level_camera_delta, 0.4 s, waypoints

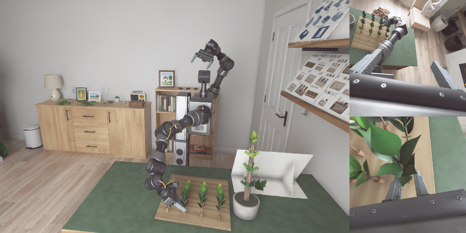R 53 775 939, 73 69 -1, -2 0 -100, 26. L 178 94 1576, -48 59 -65, -88 -35 33, 110. Base. Camera 1627, 0 29 96, 100 -1 0

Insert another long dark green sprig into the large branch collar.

R500500500499500500474 L500500500 B500500500
